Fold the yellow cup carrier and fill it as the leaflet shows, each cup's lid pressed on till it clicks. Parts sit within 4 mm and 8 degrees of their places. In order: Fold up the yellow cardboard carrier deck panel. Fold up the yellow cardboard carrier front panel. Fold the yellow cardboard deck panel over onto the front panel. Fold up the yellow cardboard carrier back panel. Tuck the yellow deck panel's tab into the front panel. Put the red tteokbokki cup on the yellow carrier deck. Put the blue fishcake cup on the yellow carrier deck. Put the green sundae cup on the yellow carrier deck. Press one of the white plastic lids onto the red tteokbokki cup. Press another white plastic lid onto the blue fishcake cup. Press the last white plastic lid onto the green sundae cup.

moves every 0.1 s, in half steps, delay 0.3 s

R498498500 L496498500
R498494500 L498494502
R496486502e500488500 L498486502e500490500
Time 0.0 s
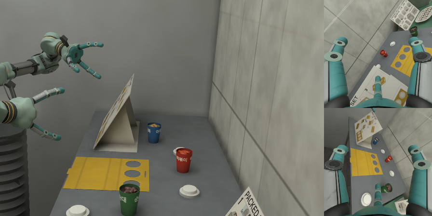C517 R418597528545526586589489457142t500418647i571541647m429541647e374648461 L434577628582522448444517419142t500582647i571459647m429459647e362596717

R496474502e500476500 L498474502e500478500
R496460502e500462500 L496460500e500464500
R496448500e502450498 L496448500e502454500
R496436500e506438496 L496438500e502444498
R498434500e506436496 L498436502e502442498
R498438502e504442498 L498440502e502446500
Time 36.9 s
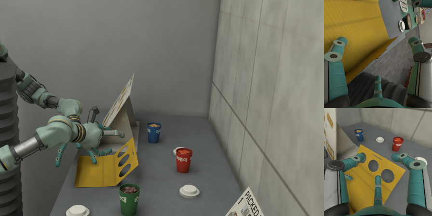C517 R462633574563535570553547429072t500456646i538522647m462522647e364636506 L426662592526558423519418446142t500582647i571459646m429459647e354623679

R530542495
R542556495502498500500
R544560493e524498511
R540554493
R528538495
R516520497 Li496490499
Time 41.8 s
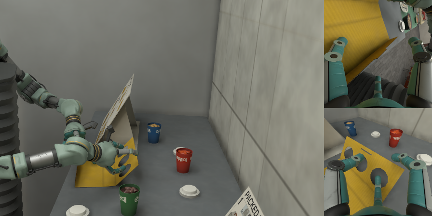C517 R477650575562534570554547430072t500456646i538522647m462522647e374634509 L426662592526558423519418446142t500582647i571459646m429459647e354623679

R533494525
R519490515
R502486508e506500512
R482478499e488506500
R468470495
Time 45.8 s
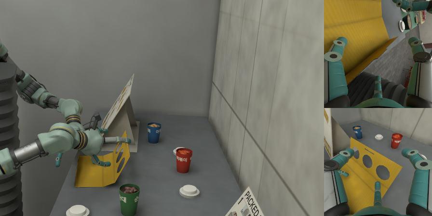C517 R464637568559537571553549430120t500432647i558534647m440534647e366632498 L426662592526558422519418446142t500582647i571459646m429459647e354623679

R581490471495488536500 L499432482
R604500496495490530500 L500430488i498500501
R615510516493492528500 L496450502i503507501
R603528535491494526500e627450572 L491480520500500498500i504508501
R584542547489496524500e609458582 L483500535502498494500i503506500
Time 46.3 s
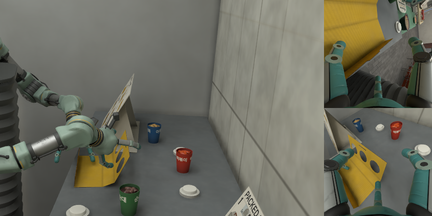C517 R476635559541552575544560434120t500432647i559534647m441534647e387620490 L427654589524558422522419446142t500582647i567450646m429459647e357621679

R556546550491496522500e581470579 L474514551504496490500i501503500
R533538543493496516500 L466524563506494486500
R515524528494498510500 L462526571505494484500
L464526569505494484500
L470522559506494486500
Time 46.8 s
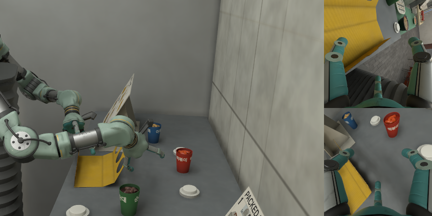C517 R493644567527563573536564432120t500432647i559534647m441534647e408612504 L424654597528558424519419445142t500582647i571459647m429459647e351620685

L476518545504496490500
L485510529
hold
L498500504500500498500
hold
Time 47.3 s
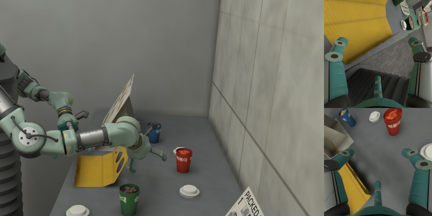C517 R493646569526564572535563431120t500432647i559534647m441534647e410611506 L418659608536558427514419443142t500582647i571459647m429459647e340620692

hold
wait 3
R496496500
hold
hold
R498496500
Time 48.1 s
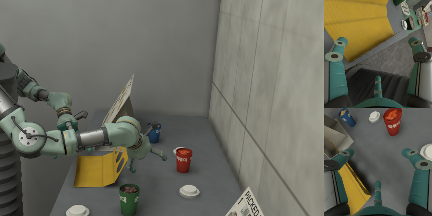C517 R493646569526564572535563431120t500432647i559534647m441534647e410611506 L418659609537557427513419443142t500582647i571459647m429459647e339620693

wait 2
L498510502
R494496500 L498524504
R474498501500498498500 L498532504500502500500
R452500502 L498532502
R430504502500498498500 L498522500
R422504503500496496500 L496514498
R422504503498492492500
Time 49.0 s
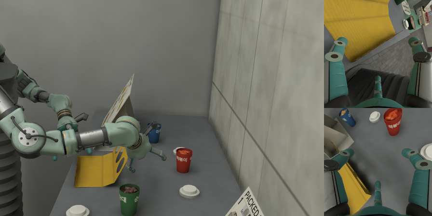C517 R492646569526564572536563431120t500432647i559534647m441534647e408613505 L418663609536557426513419443142t500582647i571459647m429459647e339621692

R430506504498486490500
R444508508495480484500e469514483 L498502500i498496500
R456510511493472478500e482508491
R466508513491468472500e492504494 Li497495500
R472506511491464470500
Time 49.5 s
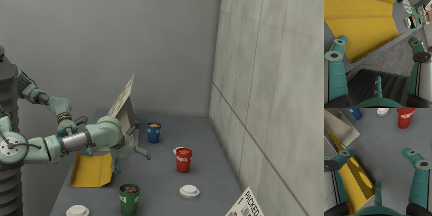C517 R477647569525564572542560432120t500432647i559534647m441535647e397617497 L418665609537557427512419443142t500582647i573462647m429459647e338621691

R472502511491464470500 Li498494500
R472500509493464470500 Li498493499
R470500511493464470500 Li498492499
R470502511493464468500
R470502511493462468500 Li497492499
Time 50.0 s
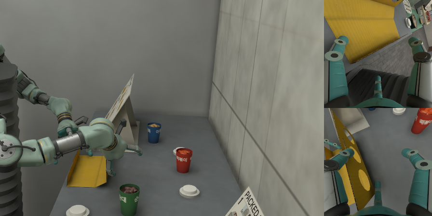C517 R470649572520564574568545442120t500432647i559534647m441534647e396617495 L418665610537557427512419443142t500582647i572462647m429459647e339621691

R468502513493464468500
R468504515495464470500 Li498492499
R466506515495464470500 Li498491499
R466508515495464470500e496502500
R466510515495466472500
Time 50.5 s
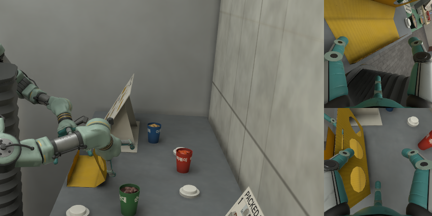C517 R464650574515564575589525461120t500432647i559534647m441534647e395616492 L419665609537557427511419442142t500582647i571461647m429459647e339621691

R466512515495470474500 Li498491499
R466512513497474476500t500499500
R470512511497478480500
R474510507497482484500 Li498491498
R482506505
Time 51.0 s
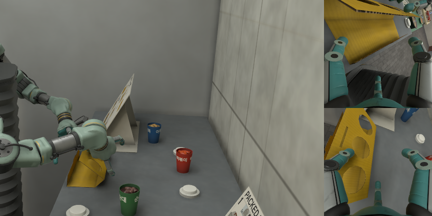C517 R457652577510564576599505484120t500433647i559534647m441534647e394616491 L419665609537557427511419442142t500582647i571460647m429459647e339621691

R488502502500494496500 Li498490498
hold
hold
hold
Lt500508496
